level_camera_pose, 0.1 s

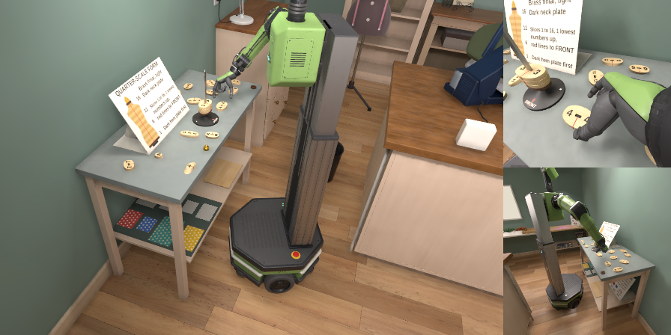R -95 977 1768, 0 81 -58, -98 10 15, 52, tips 15 1 124, 15 92 126, 6 44 74, -10 40 66. Base. Camera 1811, 4 64 77, 100 -6 0
R476744692500581442402510515052t500500500i500500500m500500500r500500500 B500500500

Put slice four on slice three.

R477744692500580440401511513052t501499500
